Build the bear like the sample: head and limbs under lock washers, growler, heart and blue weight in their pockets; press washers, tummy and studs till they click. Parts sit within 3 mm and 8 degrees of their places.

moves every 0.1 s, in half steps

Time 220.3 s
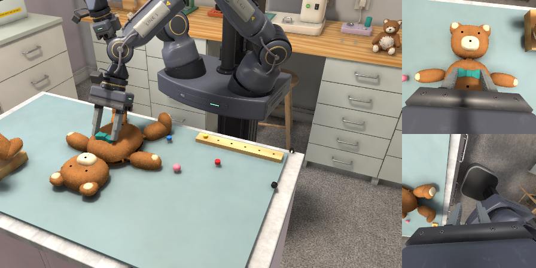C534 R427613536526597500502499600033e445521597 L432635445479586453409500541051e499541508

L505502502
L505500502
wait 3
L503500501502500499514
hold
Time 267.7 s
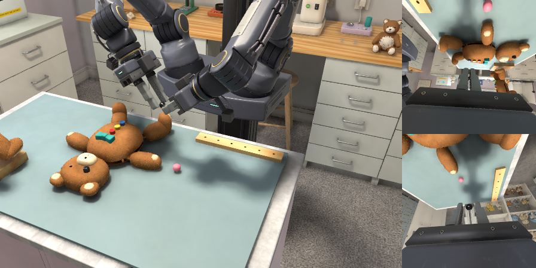C534 R472610447550581471551499586028e428539538 L475613445434564540448500414004e551533477

hold
hold
hold
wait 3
L501498502500498500514
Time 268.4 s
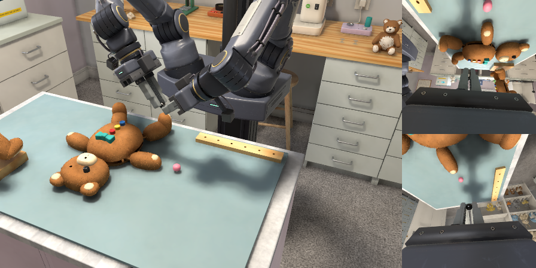C534 R472610447550581471551499586014e428539538 L475613445434564540448500414004e551533477

hold
L501498502500500500500
hold
hold
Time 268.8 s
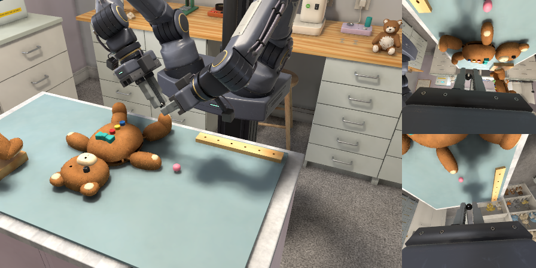C534 R472610447550581471551499586014e428539538 L475613445434564539449500414018e551533477

hold
L509490496
L529474486499500498500
R488502498502492506500 L551468466494500492500
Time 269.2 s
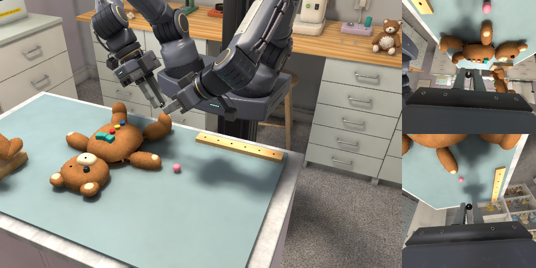C534 R472610447550581471551499586014e428539538 L478610443435565539449500414018e552533478

R470510491506476515500 L568476445487500479500
R447520483511458526500 L581492429480500469500
R427528476513444536500 L588506420477500460500
R417530472510438544500 L589514417472500455500
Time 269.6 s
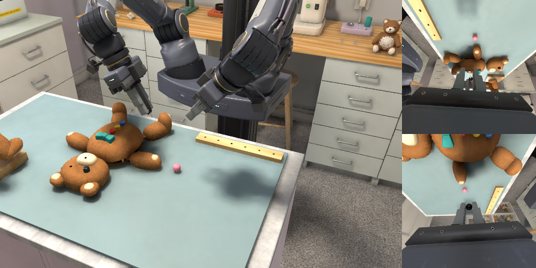C534 R461614443541591490525500597014e431547527 L494608429450581530449500414018e552532479

R413530469504436546500 L591516416472500453500
R410528466501434548500 L592516415471500452500
R408528463494432548500 L592516414471500452500
R409526460487432547500 L580512423473502457500
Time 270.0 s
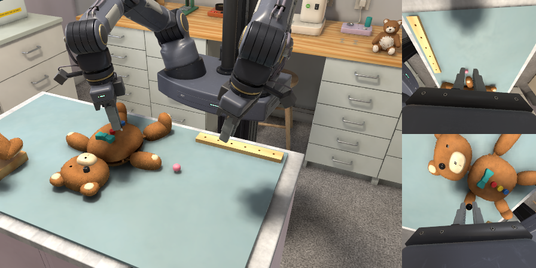C534 R442621435510599502477500597014e439559513 L514612410481598512449500414018e547534476

R408524456482432545500 L569508436476502464500
R409526454477434542500 L546504459483500475500
R411530453472434538500 L519502483
R424532458474442531500
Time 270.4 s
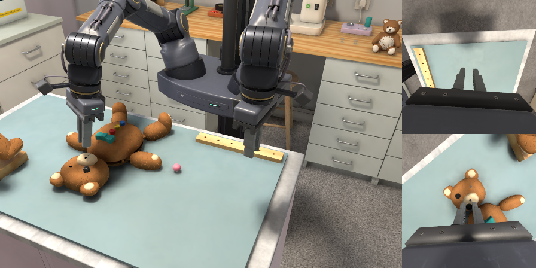C534 R423627425482597485433500574014e438561512 L524613400500600500449500414018e544536475

R448534470478458520500 L499498503
R471528484485474511500
R487514495
R500500500496498502500
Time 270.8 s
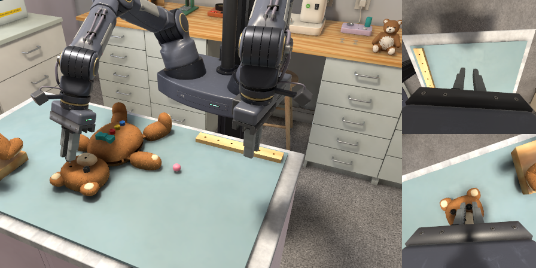C534 R416633420478593470419500559014e434561515 L524613400500600500449500414018e544536475

hold
hold
R499498503
R497500503
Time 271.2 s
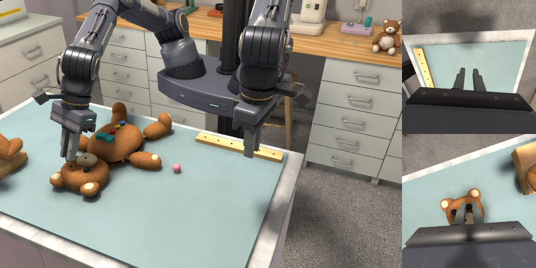C534 R416633420478593470419500559014e434560515 L524613400500600500449500414018e544536475

R496502506e491508499
R499506507
R498510505
R499514503
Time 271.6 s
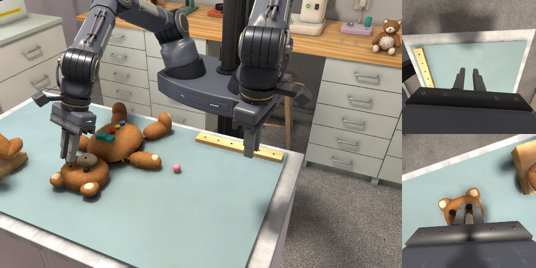C534 R415635421478593470419500559014e432561515 L524613400500600500449500414018e544536475

R501514502
R502514504
R502518504
R500524504
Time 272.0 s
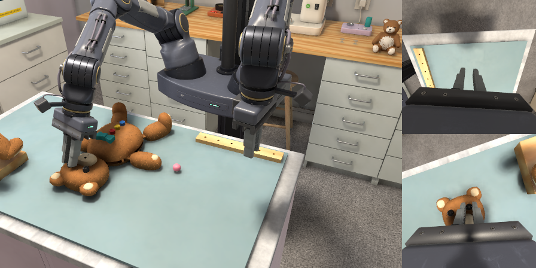C534 R415638421477592469419500559014e432562515 L524613400500600500449500414018e544536475

R499522503
R499526503
hold
R502520504
